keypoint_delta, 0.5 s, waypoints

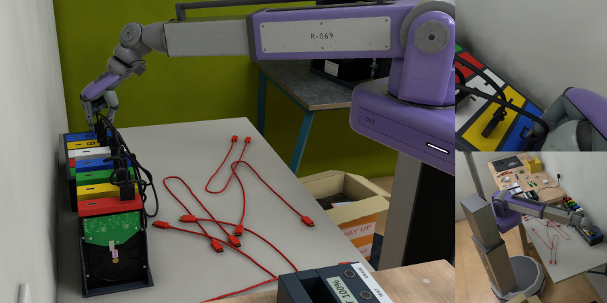R -302 502 1186, 3 100 -5, -94 2 -34, 0, tips 17 36 121, 15 68 123, 7 32 70, -8 29 64, -17 31 56. Base. Camera 604, 1 43 90, 100 -2 0

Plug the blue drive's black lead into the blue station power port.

R499507499500500502500500502t507542471i511448472m500500500r500500499l501500501
